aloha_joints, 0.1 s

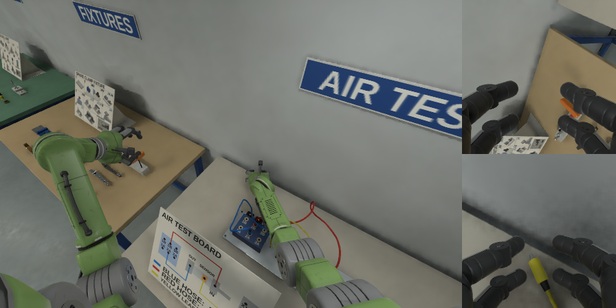R joints -12 22 11 42 -14 -33 127, 730 -109 43, 75 -3 -66, -4 -100 0, 26, tips 18 -21 147, 18 21 147, -18 21 146, -18 -21 146. L joints 30 -13 66 79 64 -109 6, 592 347 379, 75 -14 -64, -63 12 -77, 40, tips 18 28 146, 18 -28 146, -18 -28 147, -18 28 147. Torso joints 836. Base. Camera 113 3 862, 68 2 -74, 3 -100 0
[0.520, -0.234, 1.155, 1.380, 1.125, -1.898, 0.108, 0.31, 0.018, 0.028, 0.146, 0.018, -0.028, 0.146, -0.018, -0.028, 0.147, -0.018, 0.028, 0.147, -0.206, 0.380, 0.189, 0.741, -0.240, -0.584, 2.224, 0.20, 0.018, -0.021, 0.147, 0.018, 0.021, 0.147, -0.018, 0.021, 0.146, -0.018, -0.021, 0.146, 0.836, 0.000, 0.000, 0.000]

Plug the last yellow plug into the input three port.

[0.520, -0.234, 1.155, 1.380, 1.126, -1.898, 0.108, 0.31, 0.018, 0.028, 0.147, 0.018, -0.028, 0.147, -0.018, -0.028, 0.147, -0.018, 0.028, 0.147, -0.201, 0.443, 0.119, 0.680, -0.327, -0.476, 2.251, 0.20, 0.018, -0.021, 0.146, 0.018, 0.021, 0.147, -0.018, 0.021, 0.146, -0.018, -0.021, 0.146, 0.836, 0.000, 0.000, 0.000]
